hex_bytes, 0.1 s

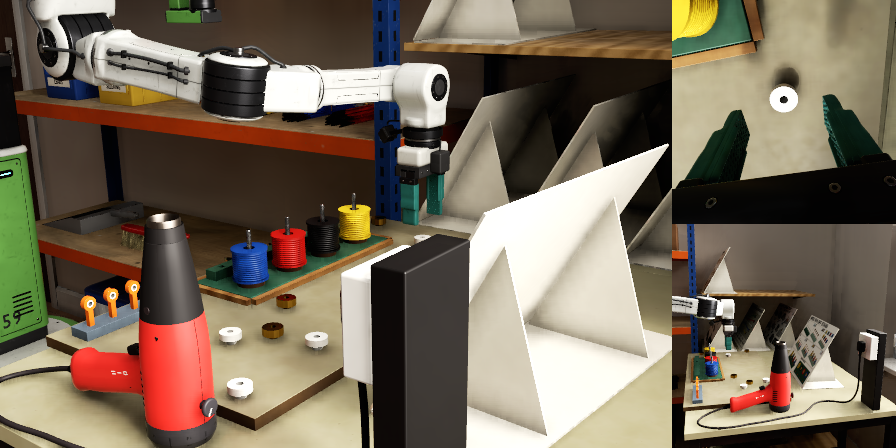R 142 405 1446, 0 100 0, 62 0 79, 68. Base. Camera 484, -1 28 96, 100 3 0

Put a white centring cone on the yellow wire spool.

8027FC888800800800879800800800
